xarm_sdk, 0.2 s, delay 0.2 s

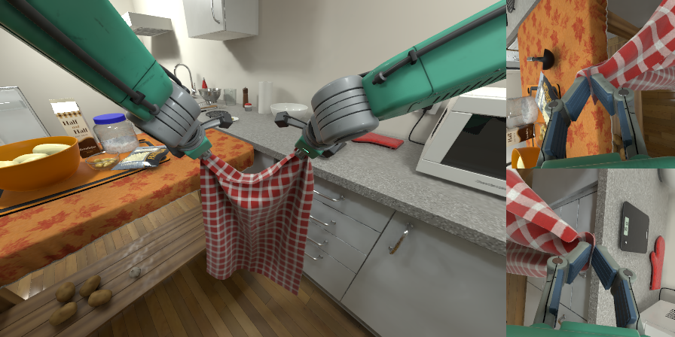R 548 -138 1057, 77 -3 -64, 48 -64 61, 3. L 547 133 1057, 77 5 -63, -47 -63 -62, 3. Base. Head 0 31. Camera 131 -3 1255, 85 0 -52, 0 -100 0
right.set_servo_cartesian([547.8, -137.9, 1057.3, 136.3, -28.4, 61.3])
right.set_gripper_position(25)
left.set_servo_cartesian([547.0, 132.9, 1057.2, -135.7, -27.5, -60.9])
left.set_gripper_position(25)
base.move(0.0, 0.0, 0.0)
head.move(0.0, 31.5)

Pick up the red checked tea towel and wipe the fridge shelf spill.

right.set_servo_cartesian([518.0, -121.3, 973.4, 128.2, -14.0, 77.2])
right.set_gripper_position(0)
left.set_servo_cartesian([517.9, 122.6, 973.0, -128.3, -13.9, -77.6])
left.set_gripper_position(0)
base.move(-0.1, 0.5, 0.0)
